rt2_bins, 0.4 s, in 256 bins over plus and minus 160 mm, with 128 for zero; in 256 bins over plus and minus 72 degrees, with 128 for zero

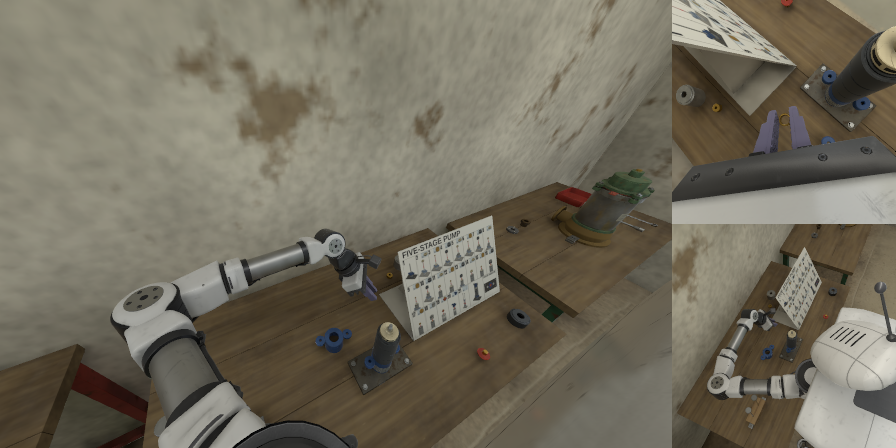R 558 -312 164, -32 -46 -82, -82 57 0, 16. Base. Camera 248 -38 734, 71 -35 -61, -44 -90 0

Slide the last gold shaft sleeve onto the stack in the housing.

0 80 159 174 128 128 128 255 128 128 128
